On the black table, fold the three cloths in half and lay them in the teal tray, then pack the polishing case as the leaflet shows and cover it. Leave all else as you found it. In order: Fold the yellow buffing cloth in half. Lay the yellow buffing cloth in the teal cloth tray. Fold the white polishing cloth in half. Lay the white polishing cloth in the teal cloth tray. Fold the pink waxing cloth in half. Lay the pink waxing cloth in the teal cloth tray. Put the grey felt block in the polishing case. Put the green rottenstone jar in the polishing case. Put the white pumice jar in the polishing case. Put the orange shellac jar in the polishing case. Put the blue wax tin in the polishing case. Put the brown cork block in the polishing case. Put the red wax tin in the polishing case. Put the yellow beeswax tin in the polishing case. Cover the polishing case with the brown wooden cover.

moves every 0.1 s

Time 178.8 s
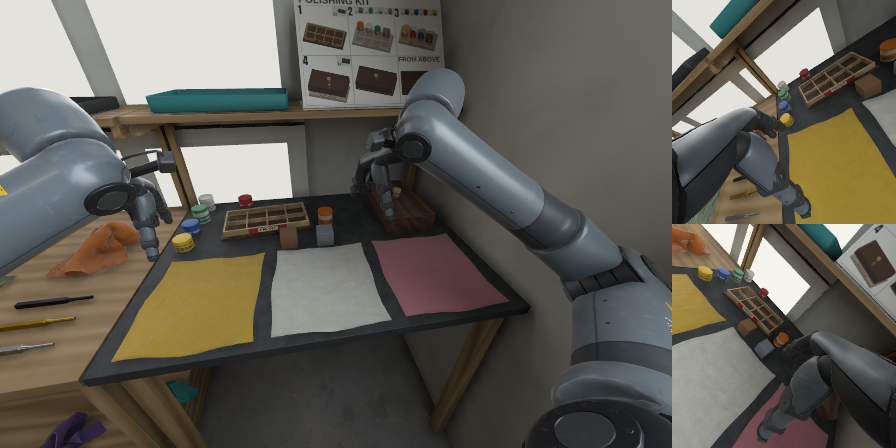C532 R520556369500600500457500590096t517487622i529606624m506607625r482607621e597561313 L422560343500600500542500409096t517513622i529394623m506393625r482393621e386553253 E475532

Lm500501500r500501500
R495503499t500506502i499494501m500494500r501494500 L499503500500501500500t500495502i499506501m500506500r501506500
R486508498t500511502i499489501m500488500r501488500 L496507501500502500500t500489502i499511501m500512500r501511500
R478512497500501500500t500512501i499489501m500488500r501489500 L494511503500504500500i499511501m500512500r501512500
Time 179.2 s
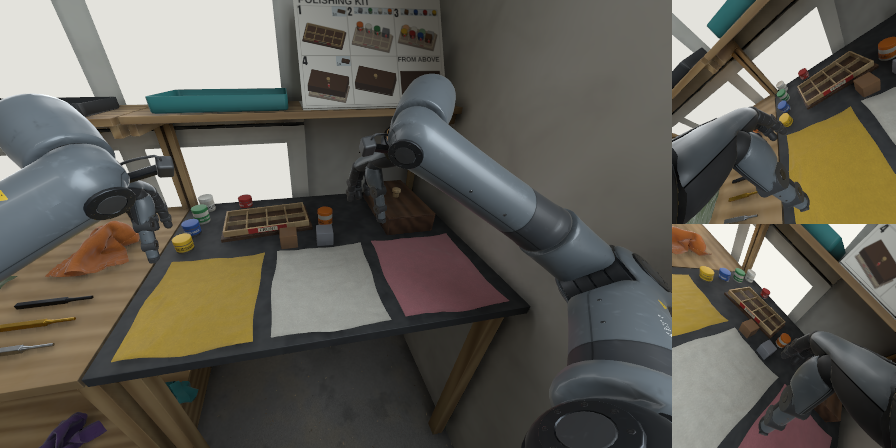C532 R516558368500600500457500590085t517496624i528597625m506598625r483598621e595562314 L421562344499600500540500408086t517505624i528403625m506402625r483402621e386554252 E475532

R473514497t500512500i499488500m500488500r501489500 L493513504500504500500t500489500i499512500m500512500r501512500
R471516497500501500500t500510500i499488500m500488500r501488500 L492515503500504500500t500490500i499512500m500512500r501512500
R469518496t500511500i499489500m500488500r501489500 L492515503500505500500t500490500i499511500m500512500r501512500
R467519496500501500500t500502500i500501500m500500499r501494500 L491517504500506500500t500489500i500505500m500510500r501510500
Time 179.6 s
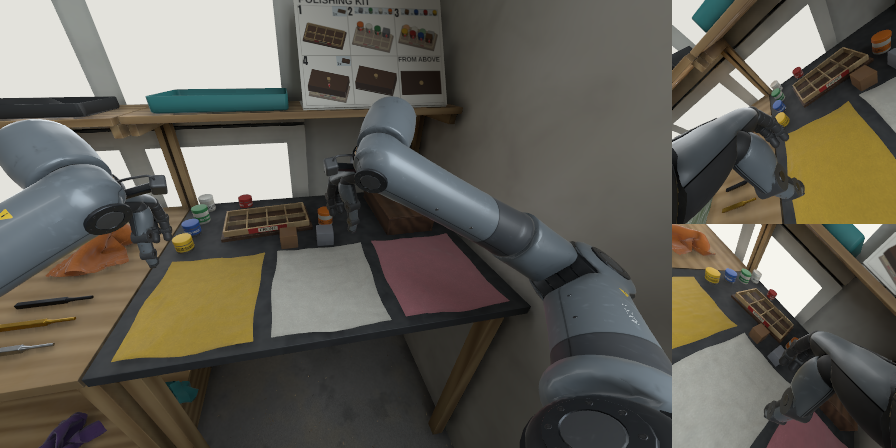C532 R503565367501600500459500591058t517509624i527583625m506584625r484584621e589564318 L418569345499600500533500406059t517493624i527417625m506417625r484417621e384557249 E475532

R465520496t500511500i500496500m500499500r500495500 L491517504500506500500t500491500i500505500m500505500r500505500
R464520496500501501500t500501500i500497500m500497500r500498500 L490519504500506500500t500499500i500503500m500501500r500503500
R463521495500502501500t500503500r500496500 L490519504501506500500t500488499i499510499m500505499r500501500
R462522495t500502500i500497500m500495500 L490519504500506500500t500498500i500502500m500501500
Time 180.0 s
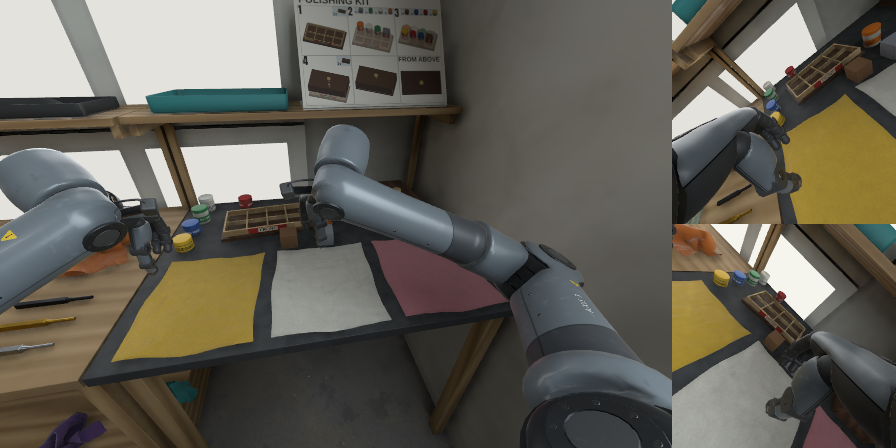C532 R488574365500600500461500592052t517512624i527581625m506582624r484580621e579567324 L414577347499600500524500403042t517482624i526425624m506423624r485421621e383561246 E475532

R462522495500501500500t500508499i500495499m500498500 L490520505500506500500t500490498i500506499m500504499
R462522496500501500500t501522496i499488498m500495499 L490520505500506500500t500503500i500497500m500499500
R462522496500501501500t500502500i500498500m500499500 L490520504500506500500
R463521495500502501500t500493501i500504501 L490518504500506500500
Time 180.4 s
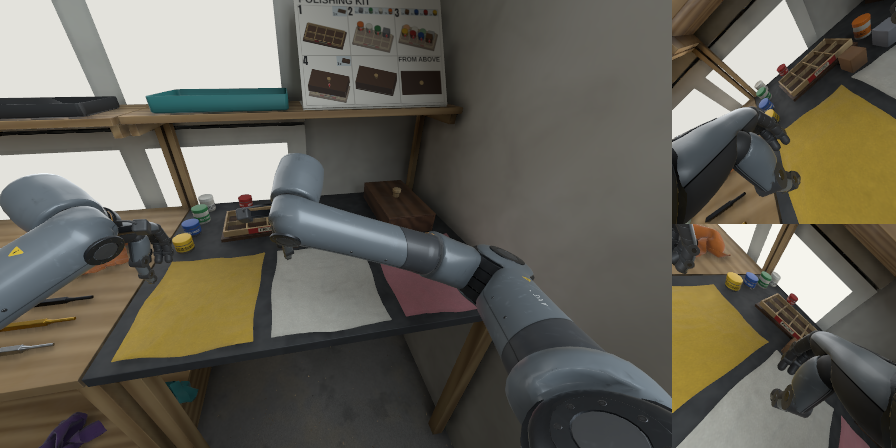C532 R471584363500600499462501593036t517524623i526574624m506578624r485579621e566572328 L409585349499600500515500401044t517483624i526423624m506422624r485421621e383564244 E475532

R464521495 L491518504500506499500
R465520496501501500500 L491518504500506499500
R466519496501501500500 L492518504501506500500
R469517496 L492516504501505500500
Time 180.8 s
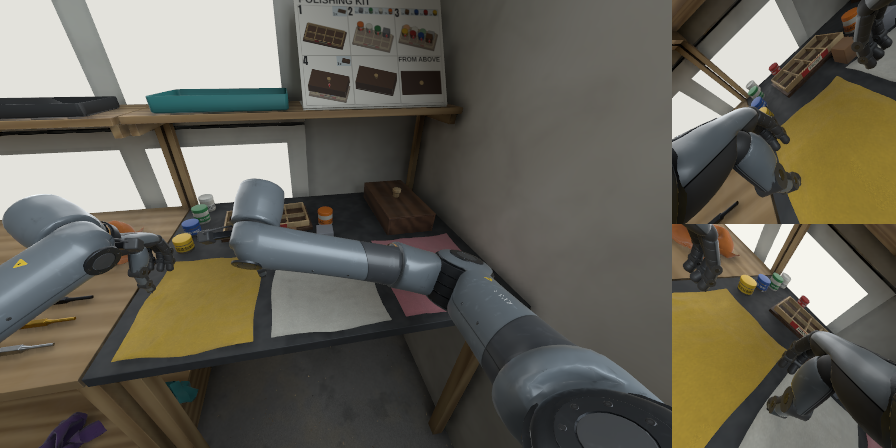C532 R456592361501600500464500593047t517515624i526579625m506579624r485579621e553575329 L406593351500600500506500400046t517484624i526422624m506422624r485421621e383567242 E475532

R471516496500501501500 L493514503500504500500
R475515497e480501500 L493513502500504500500
R478513497 L494511502500504500500e499500498
R484508498 L496507502
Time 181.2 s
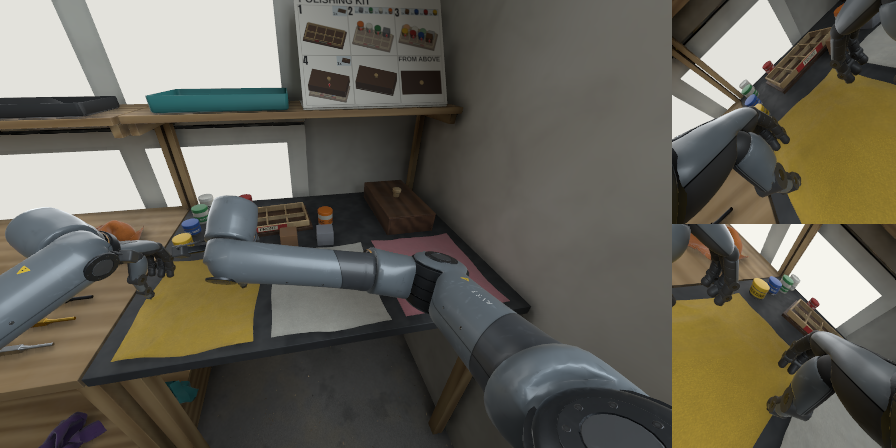C532 R446598360500600500465500594047t517515624i526579625m506579624r485579621e543576329 L403598352500600500501500400046t517484624i526422624m506422624r485421621e383569242 E475532

R493504499500501500500 L498502501500501500500
hold
hold
hold
hold
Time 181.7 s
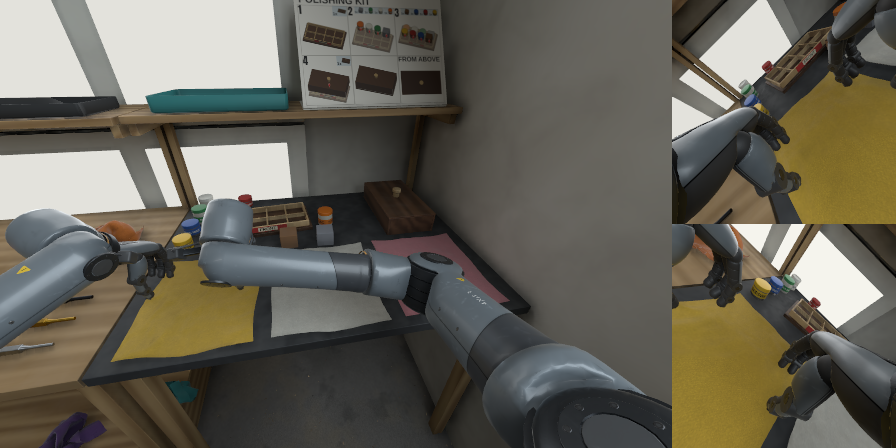C532 R445599360500600500466500594047t517515624i526579625m506579624r485579621e541576329 L403598352500600500500500400046t517484624i526422624m506422624r485421621e382569242 E475532

R500503500 L500504500
R500507500 L501508500
R500510500 L501511500
R500511499 L501511500
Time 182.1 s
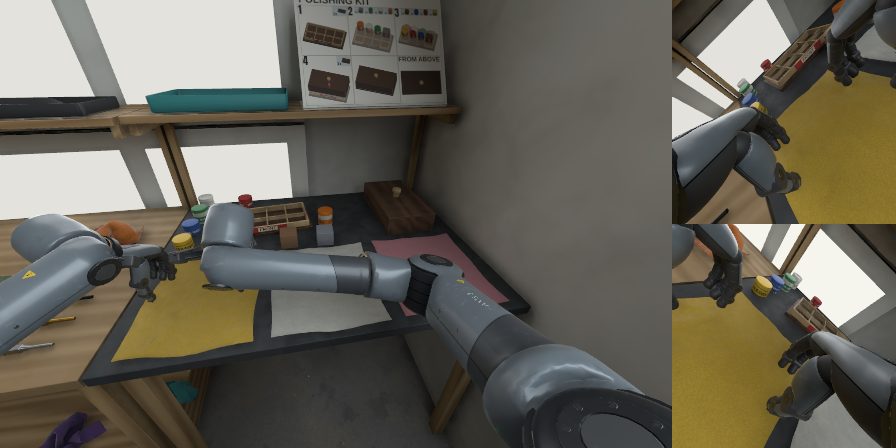C532 R444601360500600500466500594047t517515624i526579625m506579624r485579621e542577329 L403601353500600500500500400046t517484624i526422624m506422624r485421621e383570241 E475532

R501511499 L500511499501500501500
R501509499500499501500 L500509499
R500505500 L500505500500500500500
R500502500500500500500
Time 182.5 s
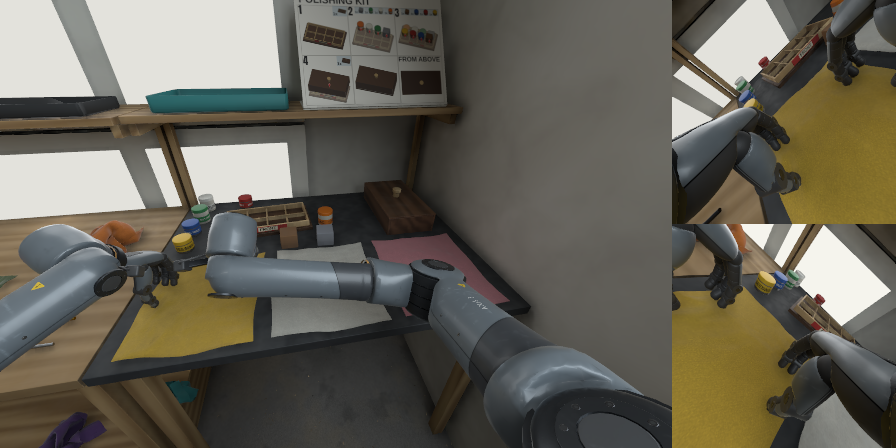C532 R445605360499600500465500594047t517515624i526579625m506579624r485579621e543579328 L403605352500600500500500400046t517484624i526422624m506422624r485421621e383572241 E475532

hold
hold
hold
R500501500 L500501500
R500502500 L500503500
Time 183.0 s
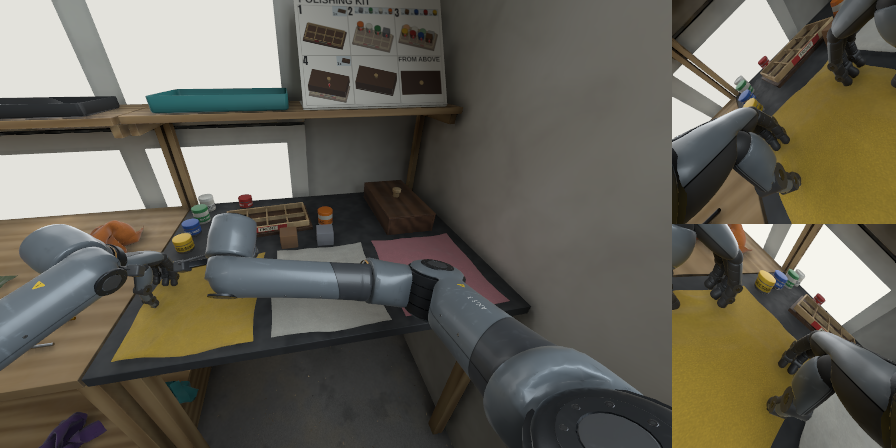C532 R445605360500600500465500594047t517515624i526579625m506579624r485579621e543579328 L403605353500600500500500400046t517484624i526422624m506422624r485421621e383572241 E475532

R500503500 L500504500
R500503500 L500503500
R500504500 L500503499
R501504500 L500503499
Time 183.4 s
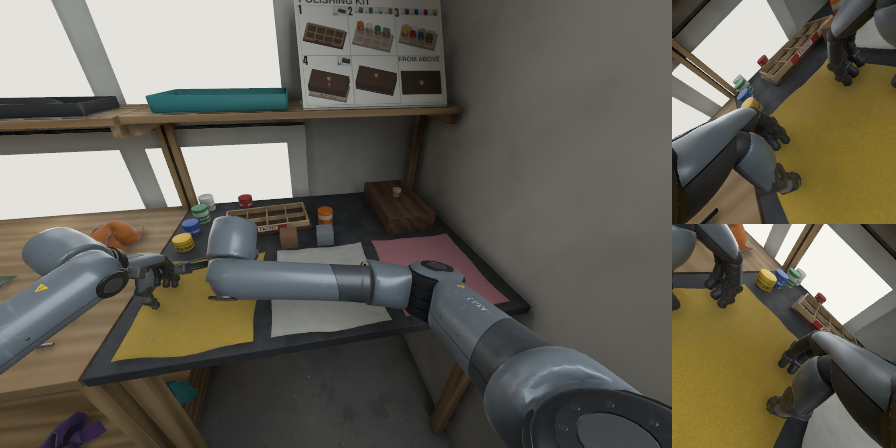C532 R444607360500600500465500594047t517515624i526579625m506579624r485579621e543580328 L403607352500600500500500400046t517484624i526422624m506422624r485421621e383572241 E475532

R501503500 L500503500
R500503500 L501503500
R500504500m500499500 L501504500
L500504500t500501500
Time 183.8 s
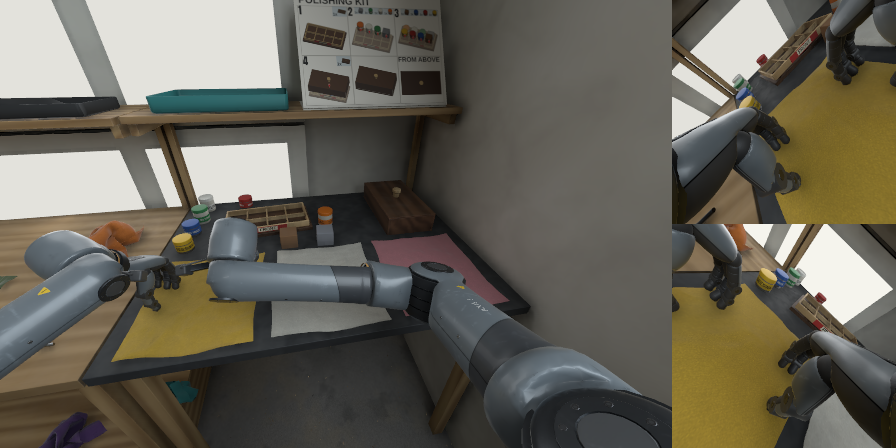C532 R444607360499600500465500594047t517515624i526579625m506579624r485579621e543580328 L403608353500600500500500400045t517484624i526422624m506422624r485421621e383573241 E475532

L500505500
Ri500499499
hold
Rt499499500
Li500499500
Ri500501501 Lt500502500
Rt500503500i500498501m500497501r500497500 Lt500498500i500502500m500502500r500503500
Rt500505500i500496500m500495500r500495500 Lt500496500i500504500m500504500r500505500
R500505500i500495500r500495500 Lr500505500
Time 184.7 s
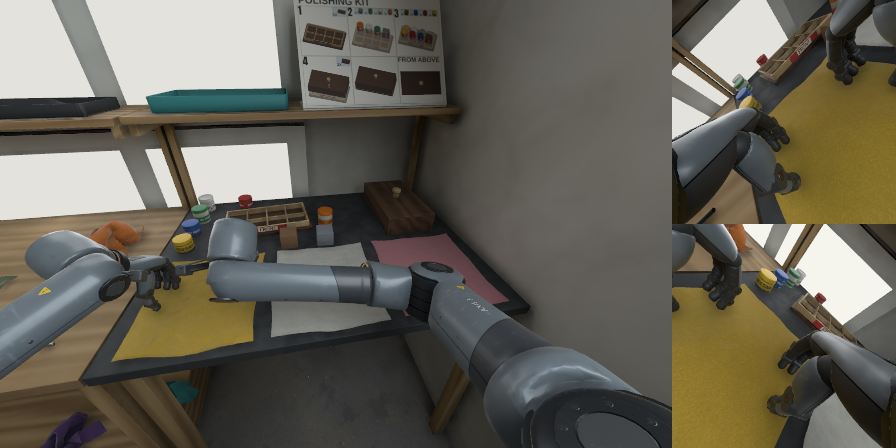C532 R444607360499600501465499594043t517517624i526575625m506578625r485575621e543580328 L403608353500600500500500400044t516484623i526423624m506425624r485425621e383573241 E475532

Rt500505500i500495500m500499500r500495500 Lt500495500i500505500m500504500r500505500
Ri500495500r500495500 Lm500504500r500505500
Rt500505500i500495500r500494500 L499505501t501495500i500505500m500504500r500505500
R500504501t500506500i500495500r500494500 Lm500504500r500505500
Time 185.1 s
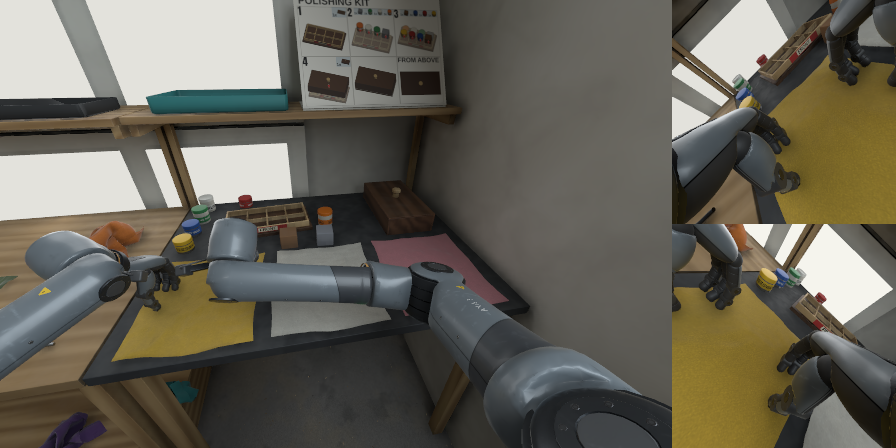C532 R444607360500600500465500594038t517519624i526569625m506578625r486568621e543580328 L403608353500600500500500400039t516483624i526426625m506430624r485431621e383573241 E475532

Ri500495500r501494500 Lt501494500i500505500m500504501r500505500
Rt500504499i500495500r501494500 Lt501498500i499505500m500504501r500505500
R500505502t500502499i500495500r501494500 Li499506500m500505500r500505500
Ri500495500r501494500 Li499507500m500506500r500505500
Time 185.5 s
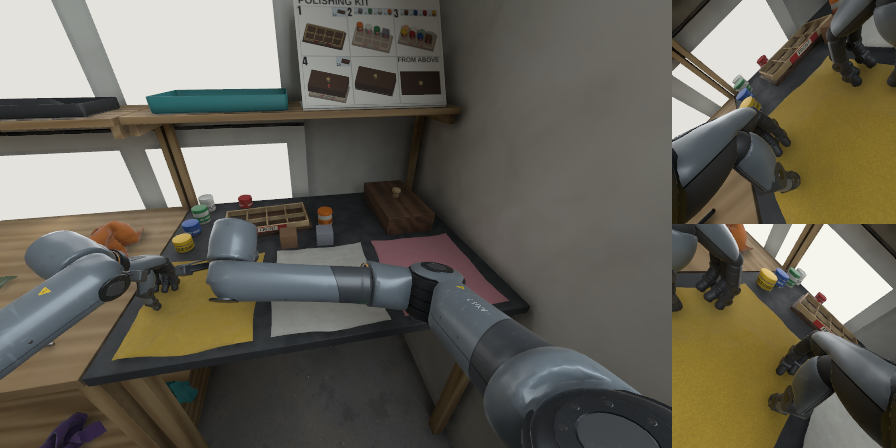C532 R444607360499600500465500594034t517520624i525564625m506577624r486561621e543580328 L403608353500600501500501400035t517483624i526427625m506435625r486437621e383573241 E475532

Ri499495500r501494500 Li500503500m500506500r500506500
Ri499494500r501494500 Li500502499m500506500r500506500
Ri499493499r501494500 Lm500506500r501506500
Rt500508499i500494498m500497499r499506499 Lm500506500r501506500
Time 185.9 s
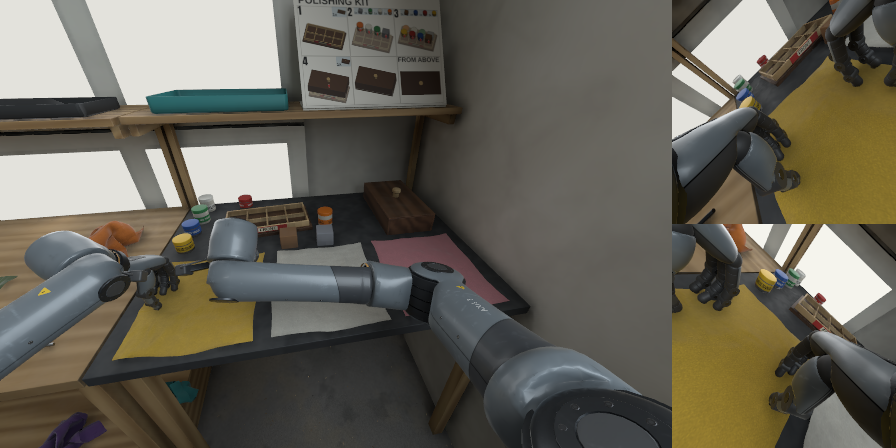C532 R444607360499600501465499594031t517522623i525561626m506577625r487554621e543580328 L403608353500600501500501400030t517482624i526429625m506441625r487445621e383573241 E475532

Rt502521495i499487495m500493498 Lm500504500r501506500
Rt500504500i500497499m500495500r500494500 Lt501484498i499507499m500504498r500496500
Rt500500502i500501501m500497501r500496500 Lt502471493i499515497m500508496r500495499
Rt499497502i500504501m500502501r500495500 Lt503464487i498520494m500511495r500496500
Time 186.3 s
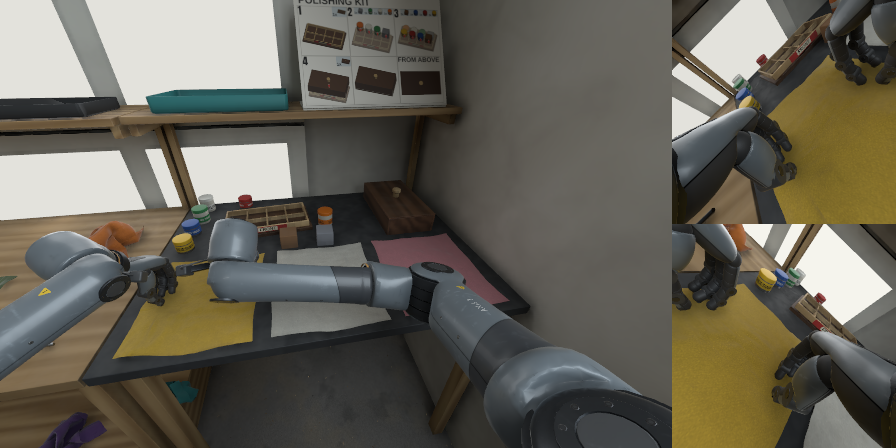C532 R444607360499600501465499594017t517531623i524557624m506573624r487554621e543580328 L403608353500600501500501400002t518463620i525439623m506448622r487443621e383573241 E475532

Rt500501501r501494500 Lt503470488i499516494m500510496r500502500
Rt500503500r500495500 Lt502485494i499511496m500508498r500504500
Rt500503500r500495500 Li499511496m500507498r500505500
R500501501500500500500t500504500i500501500 L500501501t498512507i500496503m500499503r500504500
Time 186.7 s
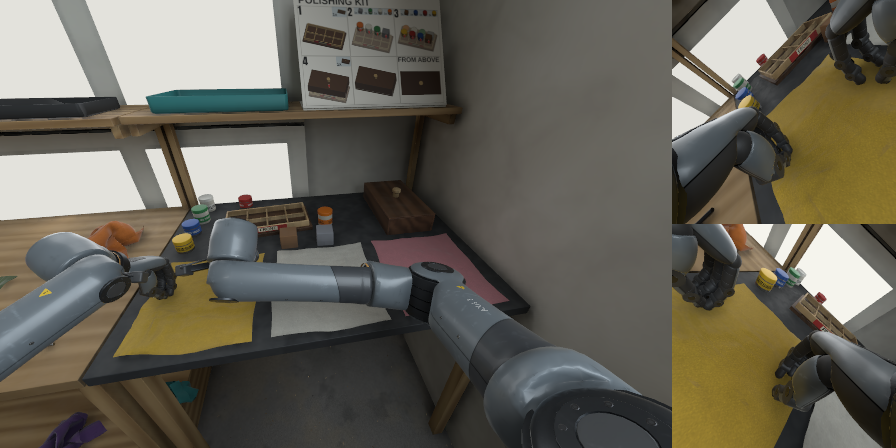C532 R444607360500600500465500594017t517533623i525558624m506575624r487549621e543580328 L403608353500600501500501400000t519453618i524444622m506453622r487447621e383573241 E475532

L500501501t498509506i500497503m500500502r500505500
R499501501t500504500 Lt498506505i500498502r500504500
Rt500505499i500498500m500499500r499509500 Lt499501502i500500501
Rt502518494i499491497m500495499r499514500 Lt499499501i500502501
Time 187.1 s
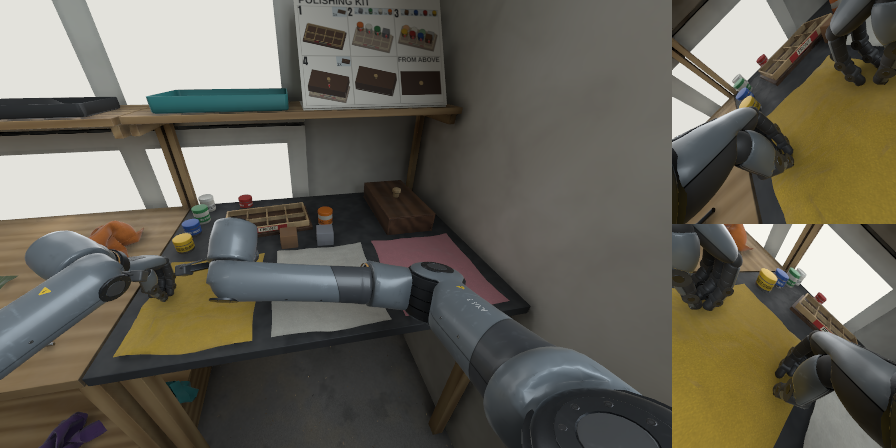C532 R444607360500600500465500594012t517537623i524558624m506574624r487552621e543580328 L403608353500600500500500400000t518458623i524444624m506453624r487452621e383573241 E475532

R500501501t504529487i499484494m500490498r499511500 Lt499497501
Rt504528486i499484493m500490498 Lt499496500i500504500
Ri499484493m500493498r500500499 Li500505500
Rt501490504i500501501m500502502r500496500 Li499506499
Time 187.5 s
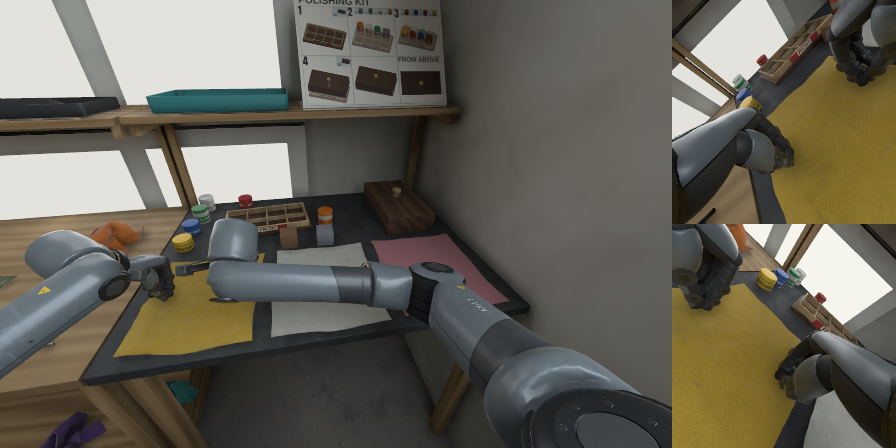C532 R445607360499600500465500594000t515551619i524556624m506563622r486560621e543580328 L403608353500600501500501400000t518457624i524446625m506452625r487452621e383573241 E475532

Rt501492505i500498501m500500502r500495500 Li499507499
Rm500499502r500495500 Lt500486495i499508497m500504498
Rt501500501i500496500m500496500r500494500 Lt502473488i499515493m500507496
Rt501504500i499494499m500496500r500495500 Lt505463480i498521489m500510494
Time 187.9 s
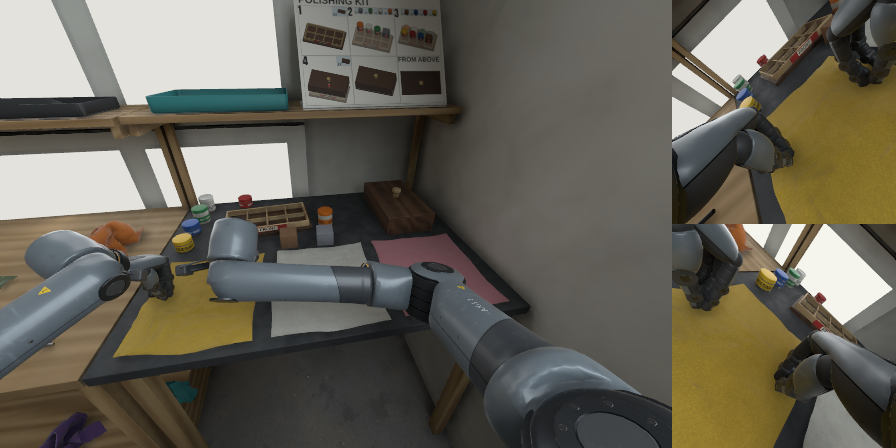C532 R444607360499600500465499594000t516542624i524554625m506563624r487553621e543580328 L403608353500600501500501400000t517455624i524447625m506453624r487452621e383573241 E475532

Rm500495500r500495500 Lt505465481
Ri499494499m500496500r500495500
Rm500495500
Rm500495500
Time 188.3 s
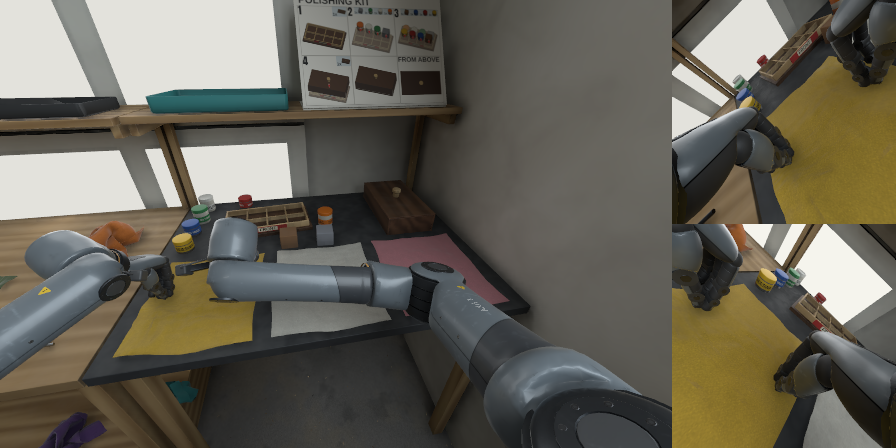C532 R444607360499600500465499594000t516543624i524553626m506557624r487548621e543580328 L403608353500600501500501400000t517453623i524447625m506453624r487452621e383573241 E475532

Rm500495500
Rm500495500
Rm500495500
Rm500495500
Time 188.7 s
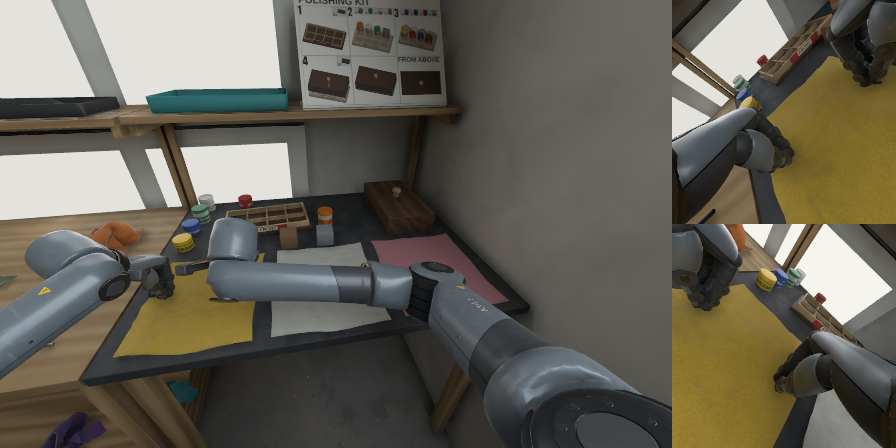C532 R444607360499600500465499594000t516542624i524552625m506552625r487547621e543580328 L403608353500600501500501400000t517453623i524447625m506453624r487452621e383573241 E475532

Rt501507498i500495498m500498499
Rt503521492i499487495m500495497
Rt505533485i498481491m500491495
Rt507537481i498477489m500490494
hold
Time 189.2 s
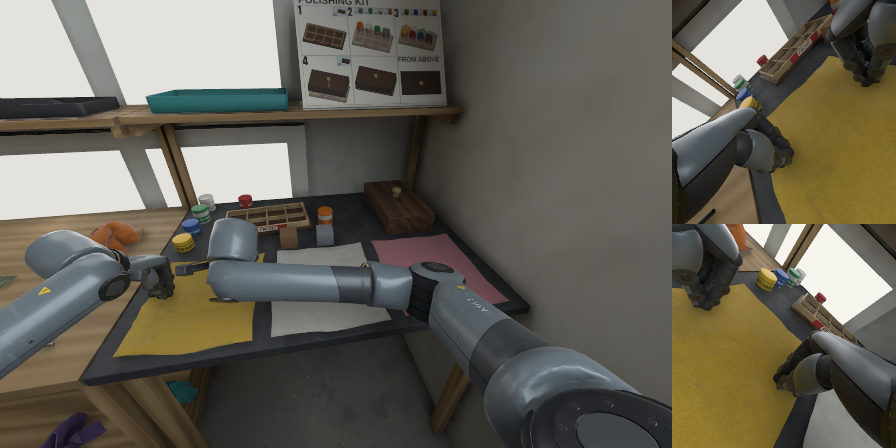C532 R444607360500600500465500594000t515546623i524551625m506551625r487547621e543580328 L403608353500600501500501400000t517453623i524446625m506453624r487452621e383573241 E475532

Rt507534482
Rt507533482
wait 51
R500498501 L499501499
R499496501 L499499499
R499493500 L499495500
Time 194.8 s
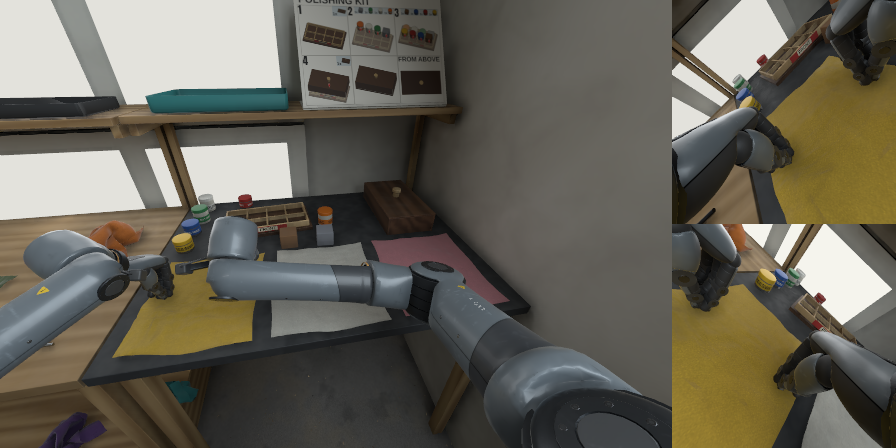C532 R445606360500600500465500594000t514547623i524551625m506552625r487547621e543580328 L403608352500600500500500400000t517453623i524446625m506453624r487452621e383573240 E475532

R500492499 L500491500
R500491500 L500490499
R500492500t502496501i500501500m500499500r500504500 L500491499
R500493500t502495500m500500501 L500492500
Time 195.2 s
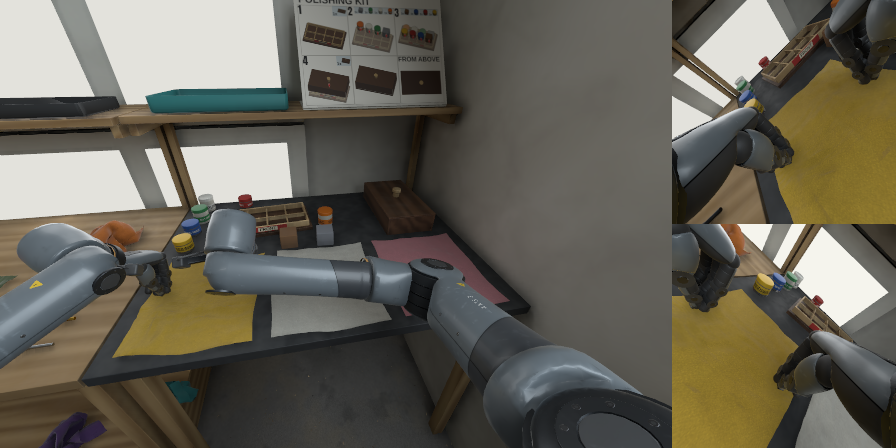C532 R444603360500600500465500594000t515545623i524552625m506552625r487548621e542578328 L403604352500600500500500400000t517453623i524446625m506453624r487452621e383571241 E475532

R500494500t501496500i500501500 L500493500499500500500t500505500i500502499m500496500r500497500
Rt500499499 L500496500t500506500i500501500m500495501
Rt500502499i500499499m500500499 L500498500t499505500r500497500
Rt501503499i500498499m500499499 Lt499496498i500505498m500499500
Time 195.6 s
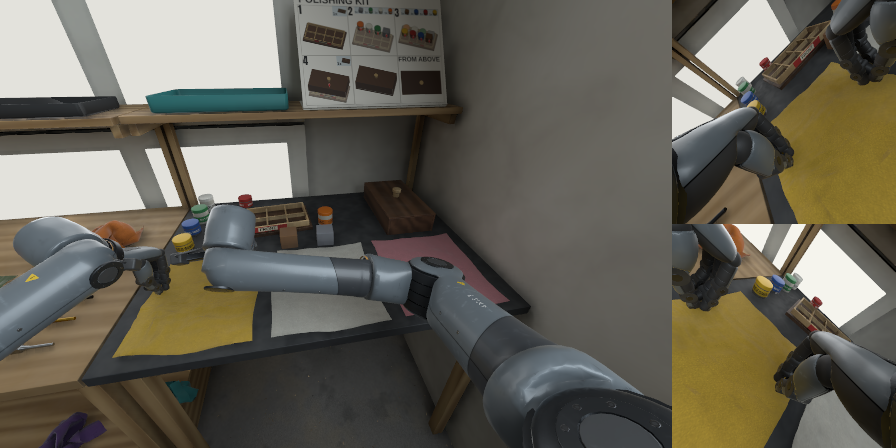C532 R444601360500600500465500594000t515542623i524553625m506552625r487551621e542578328 L403602352500600499500499400000t517458623i524446626m506449625r487449621e383570241 E475532

Rt501504499i500497499 Lt500497499i500504499
Rt501503499i500498500r500501500 Lt500497499i500502499m500500499r500499500
Rt500491501i501510502m500510502r499511502 Lt500510502i501490502m500489503r499488502
Rt500468503i503528503m500527503r497531503 L500501500t499532503i503472503m500473504r498472503
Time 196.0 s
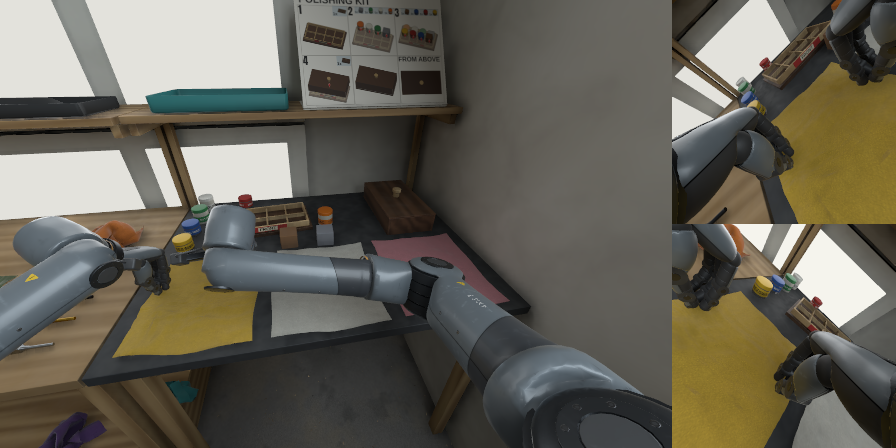C532 R445601360500600500465500594004t516537624i524558626m506558626r486558623e542578328 L403602352500600499500499400005t516463624i525441626m506442626r486441623e383570241 E475532

Rt500455501i504539501m500543500r496542500 Lt500546500i504461501m500456500r497462501
Rt501463499i503535498r497531498 Lt500537498i503465498m500466498r497466498
Ri502520496m500518497 Li502480497r498479497
Rm500507498r499508498 Lm500492498
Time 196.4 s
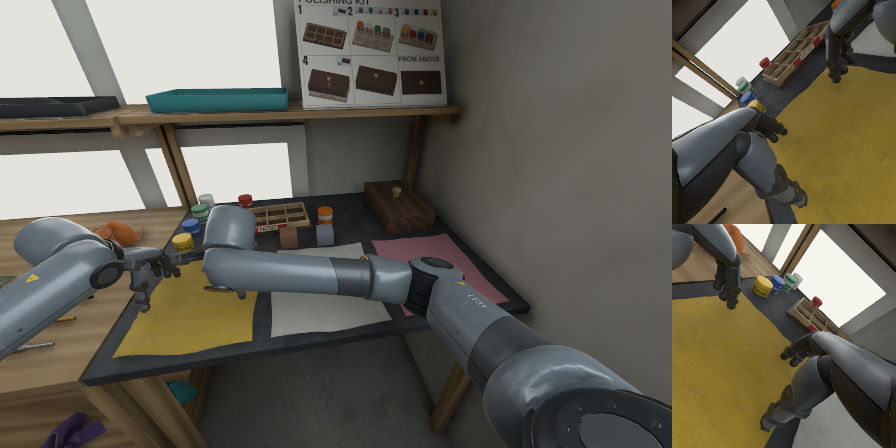C532 R445601360500600500465500594085t516495624i528597625m506597625r483595622e542578328 L403602352500600499500499400086t516505624i528402626m506403626r483402622e383571241 E475532

Ri500503499 Lt501502500m500497499
Li500500499
R500501500
hold
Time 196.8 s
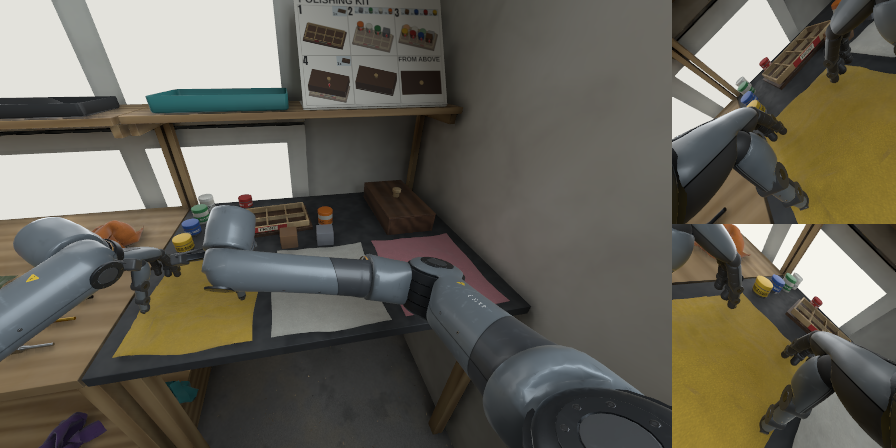C532 R444602360500600500465500594088t516494624i528599625m506599625r483599621e542578328 L403602352500600499500499400088t517506624i528402625m506401625r483401621e383571241 E475532

L500501500
R500501500
R500501500500500499500 L500501500
R500501500
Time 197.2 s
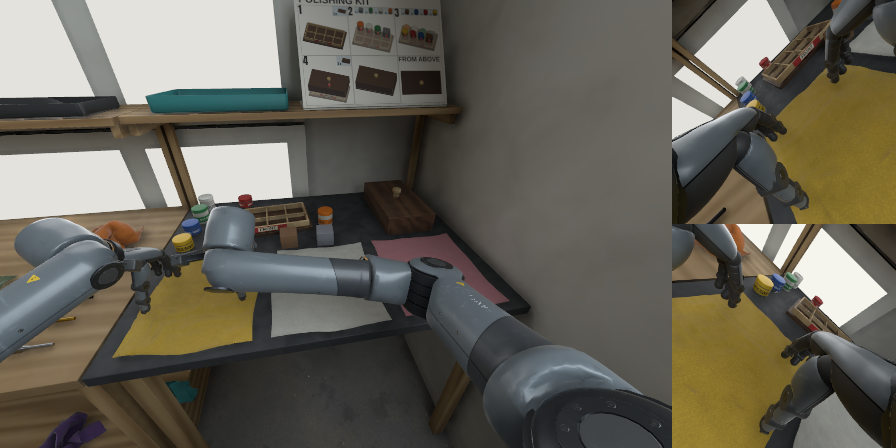C532 R444602360500600500465500594088t516494624i528599625m506599625r483599621e542578328 L403603352500600499500499400088t517506624i528401625m506401625r483401621e383571241 E475532

R500501499 L500501500
R500502499
R500502500 L501501500
L501501500501500500500
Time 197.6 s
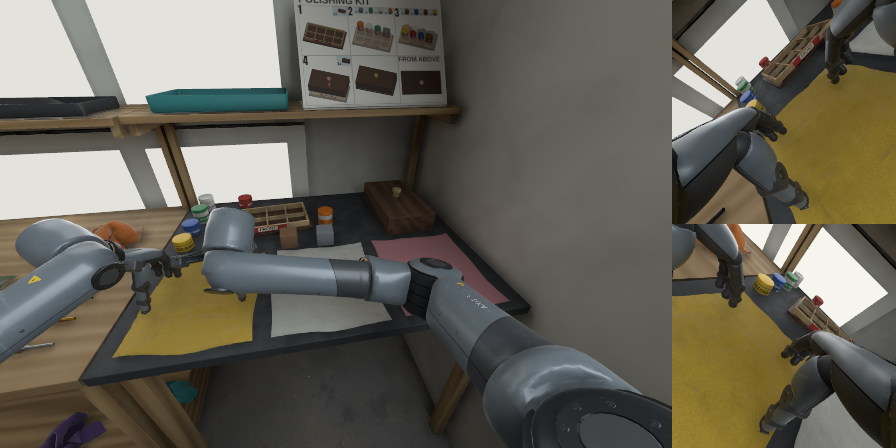C532 R444603360500600500465500594088t516494624i528599625m506599625r483599621e542578328 L403603352500600499500499400088t517506624i528401625m506401625r483401621e383571241 E475532

R500501500 L500501500
R500502500 L499501500
L500501500
R501501500 L501502500
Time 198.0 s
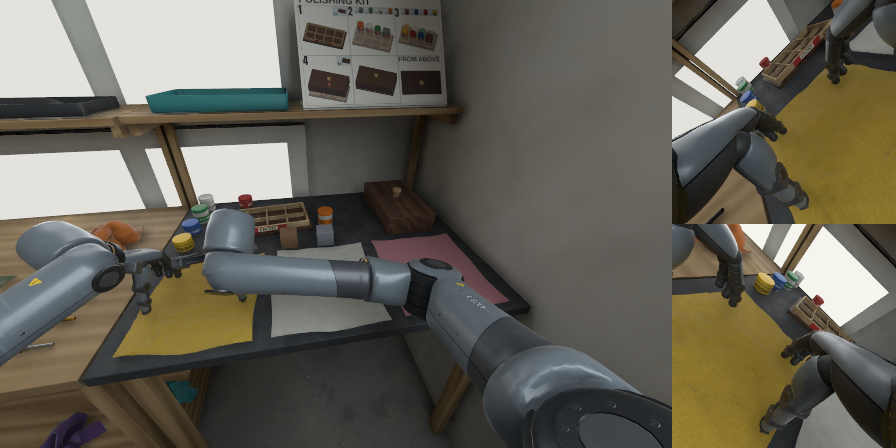C532 R444603360500600500465500594088t516494624i528599625m506599625r483599621e542578328 L403604352500600500500500400088t517506624i528401625m506401625r483401621e383571241 E475532

R501501499
R500502499 L500501500
L500501500
R500501500
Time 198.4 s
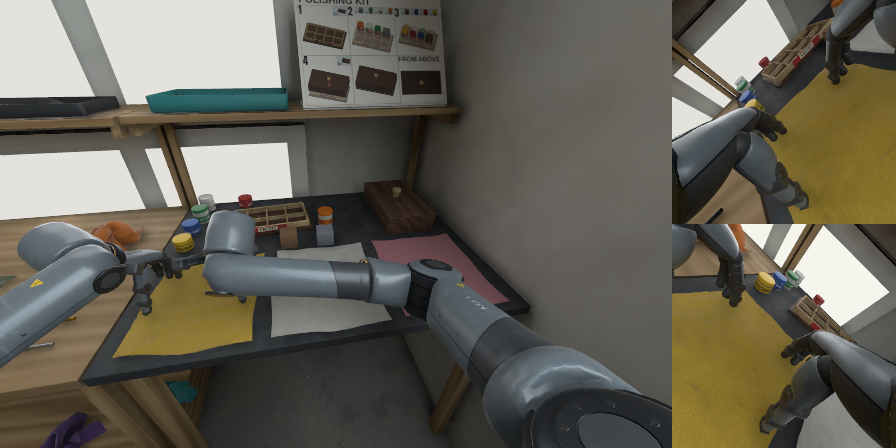C532 R445604360500600500465500594088t516494624i528599625m506599625r483599621e542579328 L403604353500600500500500400088t517506624i528401625m506401625r483401621e383572241 E475532

R500501500 L500501500
R500501500499501500500
R500502500 L500501500
R500501500500500500500
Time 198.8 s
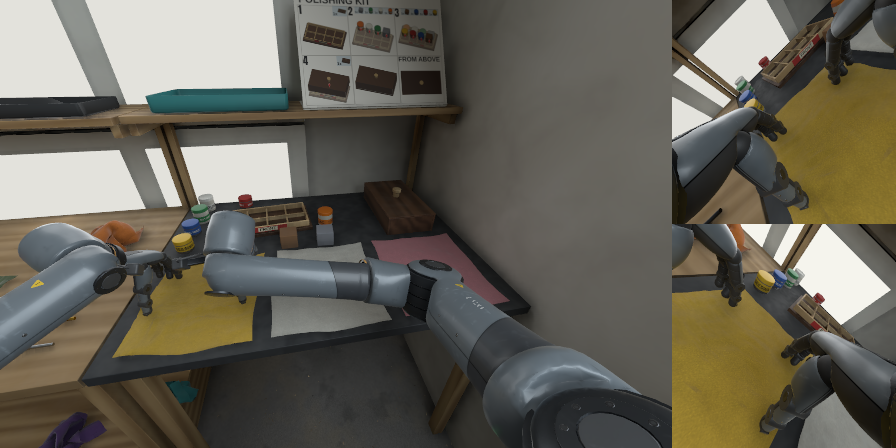C532 R444605360500600499466501594088t516494624i528599625m506599625r483599621e542579328 L403605353500600500500500400088t517506624i528401625m506401625r483401621e383572241 E475532

R500501500 L500501500
hold
R501501500 L501501500
hold
hold
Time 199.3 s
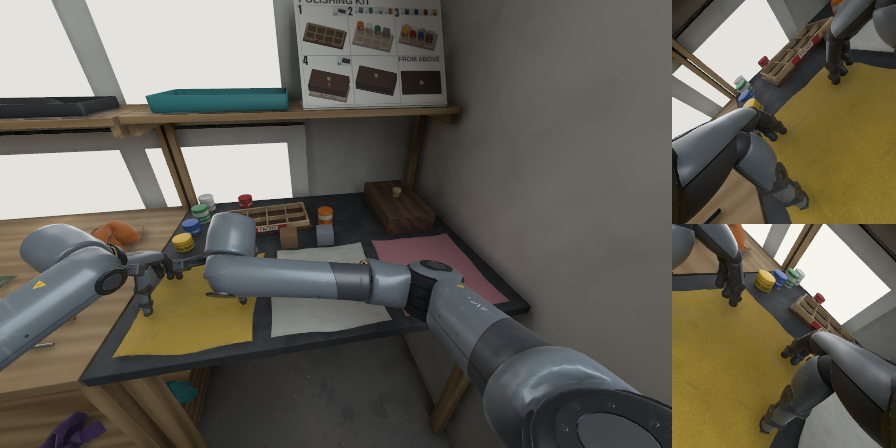C532 R445605360500600500466500594088t516494624i528599625m506599625r483599621e542579328 L403605353500600500500500400088t517506624i528401625m506401625r483401621e383572241 E475532

R500500500
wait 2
R500501500 L500501500
R500503499 L500502500
R500504499 L500504500
R500504500 L500504500
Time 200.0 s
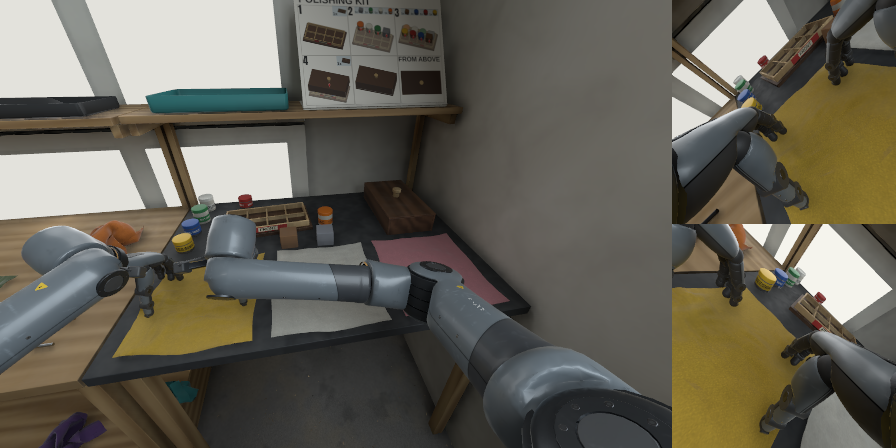C532 R445606360500600500466500594088t516494624i528599625m506599625r483599621e542580328 L403606353500600500500500400088t517506624i528401625m506401625r483401621e383572241 E475532

R500504500 L500504500
R500504500 L500504500
R500504500 L500505500
R500505500 L499505500
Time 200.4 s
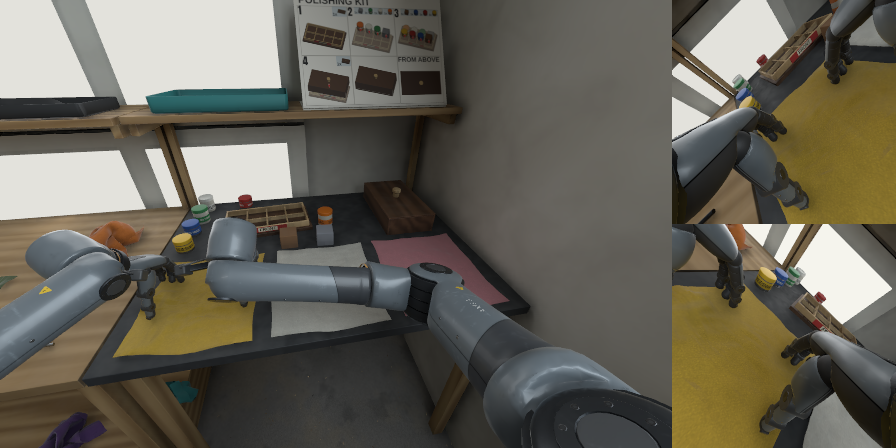C532 R444607360500600500466500594088t516494624i528599625m506599624r483599621e542580328 L403608353500600501500501400088t517506624i528401625m506401625r483401621e383573241 E475532

R500505500 L499505500500500499500
R500505500 L499506500
hold
R500506500m500500501
Rt501500499 L499507500
Lm500499500
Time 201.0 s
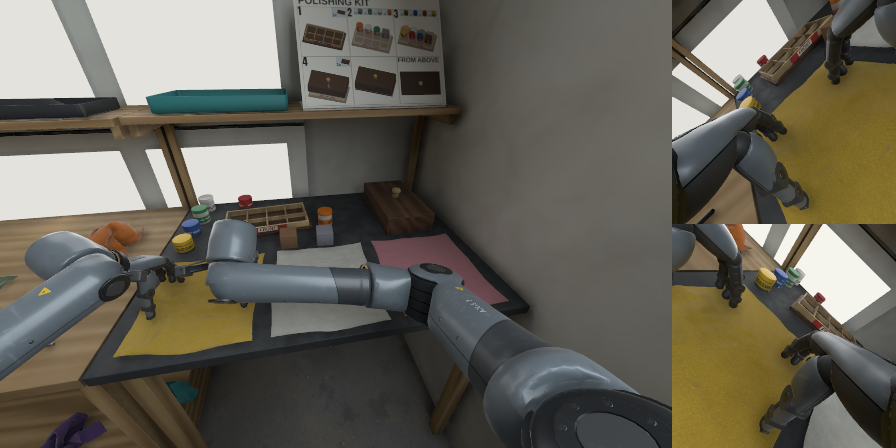C532 R444607360500600501466499594088t516494624i528599625m506600624r483599621e542581328 L402608353500600501500501400088t517506624i528401625m506401624r483401621e383574241 E475532

hold
hold
hold
Rt500505501i500497500m500497501r500497500 Lt500497499i500504500m500503500r500502500
Rt500511501i499492500m500491501r501491500 Lt500492500i499509500m500509500r501508500
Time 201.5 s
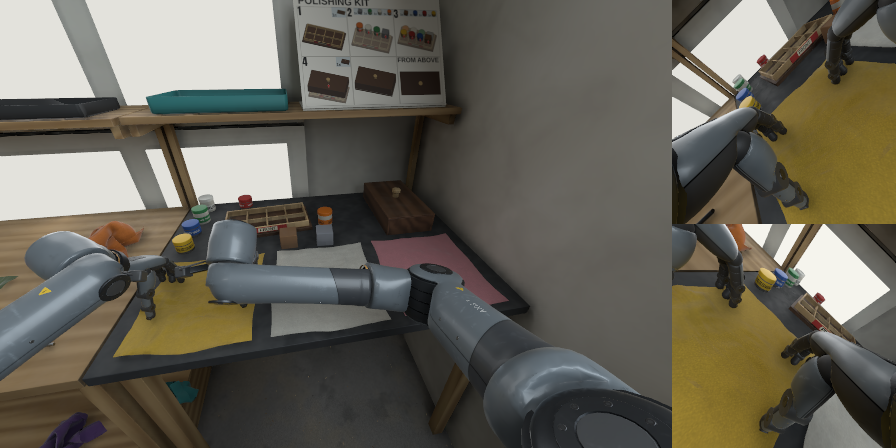C532 R444607360500600502466498594087t517495623i528598625m506600624r483599621e542581328 L402608353500600501500501400088t517506623i528403625m506401624r483401621e383574241 E475532

Rt500514500i499489500m500488500r501488500 Lt500488500i499512500m500513500r501511500
Rt500511500i499489500m500488500r501488500 Lt500485501i499510500m500502501r501511500
Rt500503500i501500500m500497500r500498500 L500506500499500500500t500493501i500501500m500503501r500505500
Rt500508500i500498500m500495500r500499500 Lt501490501i500502501m500504501r500503500
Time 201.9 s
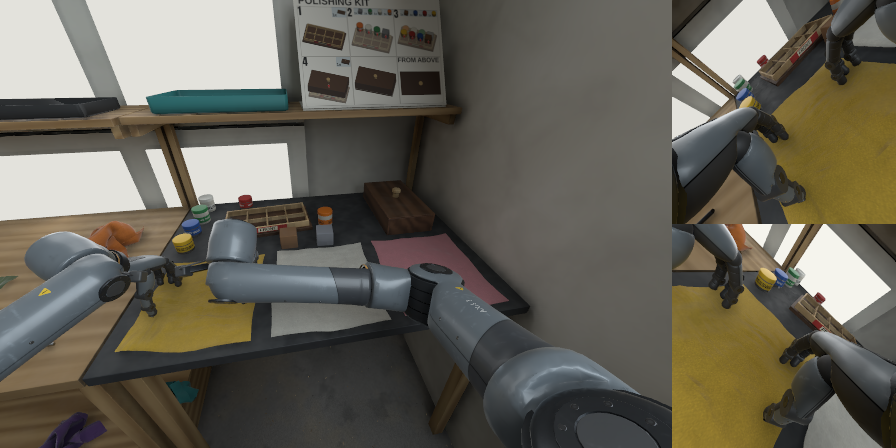C532 R444607361500600501466499594071t517504623i527587625m506595624r484586621e542581328 L403608353500600501500501400074t516499623i527414625m506404624r484414621e383574241 E475532

Rt500511500i500496500m500494500r500499500 Lt501488500i500503500m500506500
hold
Rt501510500i500495500 L499507500
Rt501509500i500495500m500494501r500498500 Lt501489500i500504500m500505500r500503500
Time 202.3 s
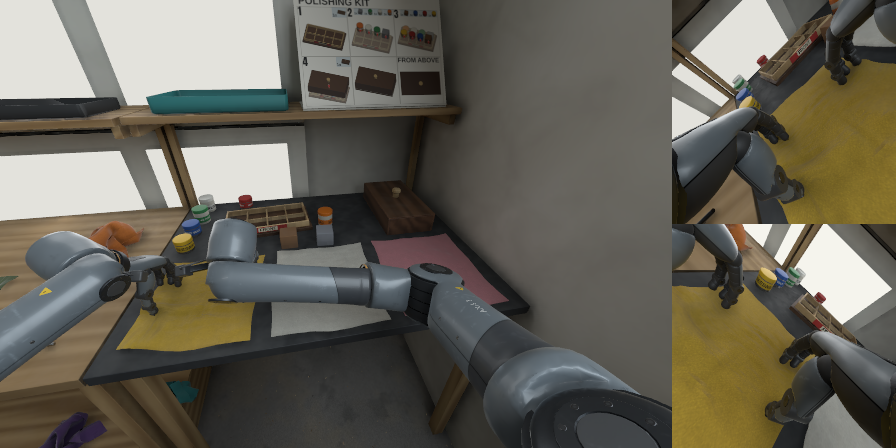C532 R444607360500600501466499594064t516509623i527586625m506593624r484585621e542581328 L403608353500600501500501400067t516495623i527415625m506407624r484415621e383574241 E475532

Ri500495500r500498500 Li500505500m500506500
Rt501508500i500495500m500494500r500497500 Lt501489500r500503500
R500507501t501508500i500496500m500493500r500497500 Li500505500m500505500r500502500
Rm500492500 Lt501489500i500505500m500504500r500502500
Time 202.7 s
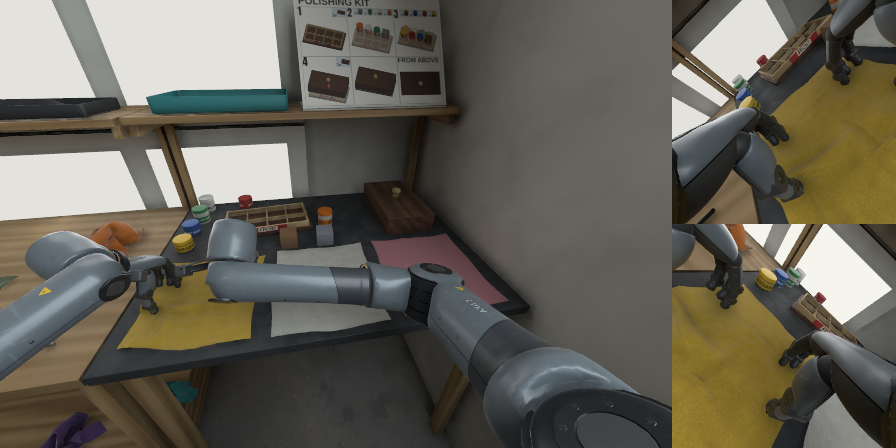C532 R444607360500600500466499594057t517512624i527582625m506590624r484582621e542581328 L403608353500600501500501400062t516493623i527417625m506412624r484418621e383574241 E475532

Rt501508499i500496499r500498500 Lt501489500i500505500m500504500r500502500
Rt500507499r500498500 Li500506500r500502500
Rt500505500i500499500m500495500r500497500 Lt501489500m500503500r500502500
Rm500494500r500497500 Lt501490500r500502500
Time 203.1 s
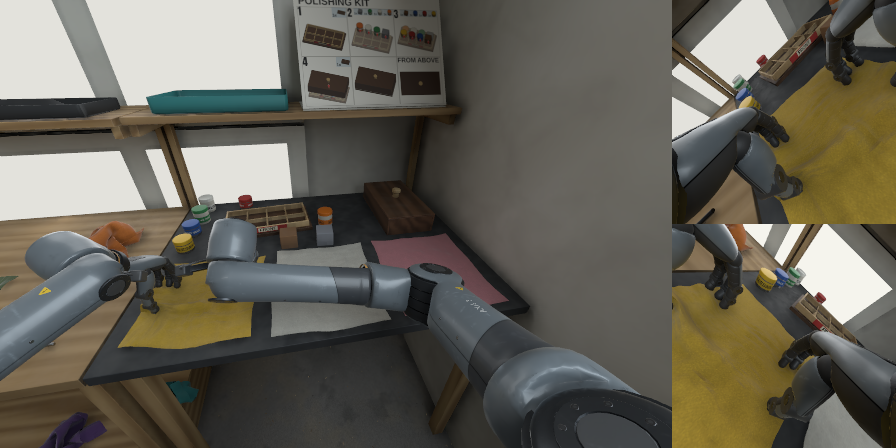C532 R444607360500600500466499594052t517515623i526578624m506589624r484580621e542581328 L403608353500600501500501400057t516491624i527419625m506415624r484420621e383574241 E475532

Rt500502500m500495500 Lt501492500r500502500
Rt500501500 Lt501494500i500503500
Rr500499500 Lt501495500
Rt500501500 Lt501496500i500502500r500501500
Rt501500500i500501500 Lm500499500
Rt500504500i500499500m500495500 L499507501t501493500i500503500m500501500
Rt500508499i500497500m500494500 Lt501489499i500505499
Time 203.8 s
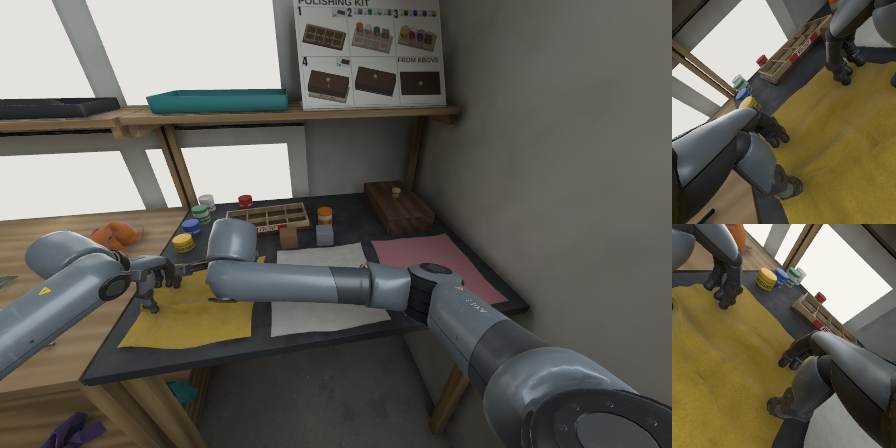C532 R444607360500600500466500594051t517515624i526579625m506587624r485577621e542581328 L403608353500600501500501400056t516491624i527419625m506417624r485422621e383574241 E475532

R500506501i500496500 Lm500502500
Rt501509499m500494500r500499500 L499506501t501488499i500506499r500501500
Rt501507499i500496499m500493500r500498500 Lm500503500r500502500
Ri500496500m500493500r500497500 Lt501490500i500504500m500504500r500503500
